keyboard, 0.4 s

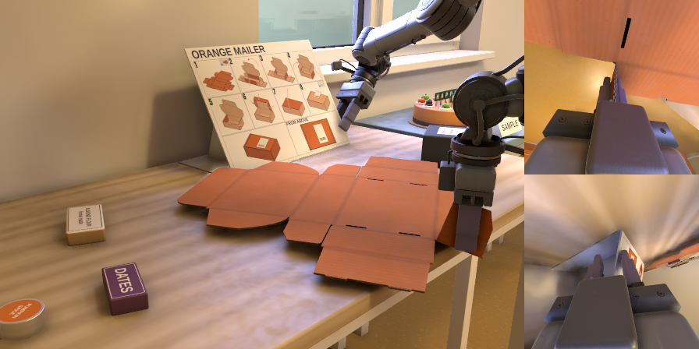R 205 304 1392, -48 78 -41, 47 -17 -87, 35. L 297 330 716, 0 100 1, 32 -1 95, 7. Base. Camera 1133, 0 30 95, 100 0 0

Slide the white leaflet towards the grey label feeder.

R> d1 x6 L> x7
